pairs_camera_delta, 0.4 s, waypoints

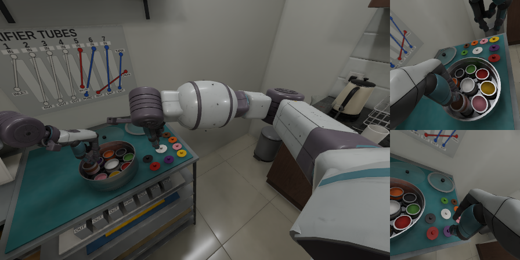R -154 47 615, 0 79 62, -7 -62 79, 7, tips 21 39 153, 24 77 155, 9 55 93. L -402 113 603, -1 80 60, -29 57 -77, 0, tips 21 -47 153, 25 -64 155, 9 -55 79. Base. Camera 1419, 0 -78 -62

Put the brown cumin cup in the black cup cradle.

R: position x=+0 y=+0 z=+0 grip=-1 thumb thumb_x=+0 thumb_y=+0 thumb_z=+0 index index_x=+0 index_y=+0 index_z=+0 middle middle_x=+0 middle_y=+0 middle_z=-1 | L: position x=-4 y=+24 z=+17 rotation rx=-0.5 ry=-0.3 rz=+0.4 thumb thumb_x=+1 thumb_y=-12 thumb_z=-4 index index_x=+1 index_y=+9 index_z=-3 middle middle_x=+0 middle_y=+0 middle_z=+0 | base forward=+0 left=+0 turn_left=+0.0
